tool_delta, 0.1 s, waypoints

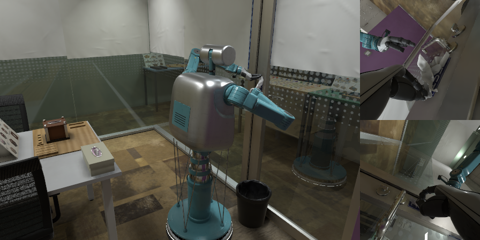R 572 455 1800, 79 25 56, -54 -17 83, 0, tips 33 78 94, 29 110 121, 6 40 64. L 588 349 1934, 98 0 20, -18 -42 89, 0, tips 11 -45 125, 21 -46 124, 4 -52 128. Base. Camera 1517, -1 34 94, 100 2 0

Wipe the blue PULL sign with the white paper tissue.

R481537533501491482500t500502500i500500500m500500500 L500500500500500500500t505491498i499504499m501508496 B500500500
